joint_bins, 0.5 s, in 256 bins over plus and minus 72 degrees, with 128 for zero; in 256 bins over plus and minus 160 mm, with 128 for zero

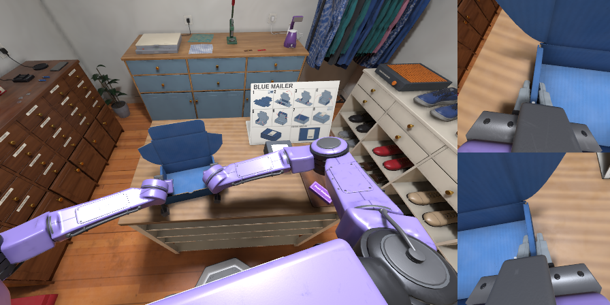R joints 72 30 76 107 -124 -91 121, 516 -73 892, 62 -7 -78, -5 -100 5, 14. L joints 69 46 79 112 -129 -82 103, 521 155 884, 59 7 -80, -5 -99 -12, 18. Torso joints 829. Base. Head -16 52. Camera 115 -23 1538, 60 -17 -78, -27 -96 0

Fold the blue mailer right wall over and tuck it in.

129 129 127 129 130 126 126 80 128 128 128 128 128 127 128 39 128 128 128 128 128 128
